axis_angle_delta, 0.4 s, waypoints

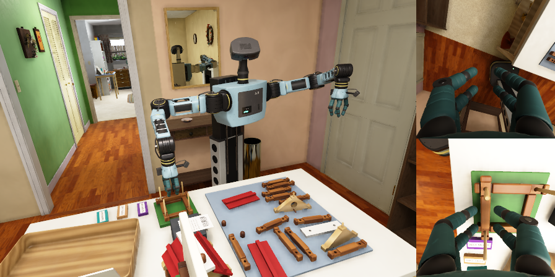R 212 -598 77, 0 0 -100, 97 -25 0, 26, tips 19 -21 131, 19 21 131, -19 21 131, -19 -21 131. L 465 294 302, 0 0 -100, 0 -100 0, 27, tips 19 22 131, 19 -22 131, -19 -22 131, -19 22 131. Base. Camera 1081 -997 674, -76 54 -36, 59 80 -5

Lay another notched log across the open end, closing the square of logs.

right position: 4.3 7.1 6.1; rotation: -0.08 0.99 0.09 0.1; thumb: 0.0 0.0 0.0; index: 0.0 0.0 0.0; middle: 0.0 0.0 0.0; ring: 0.0 0.1 0.0
left position: 0.0 0.0 0.0; rotation: -0.12 0.98 -0.14 0.2; gripper: 2.7; thumb: 0.0 0.1 0.0; index: 0.0 -0.1 0.0; middle: 0.0 -0.1 0.1; ring: 0.0 0.1 0.1
base: 0.0 0.0 0.0
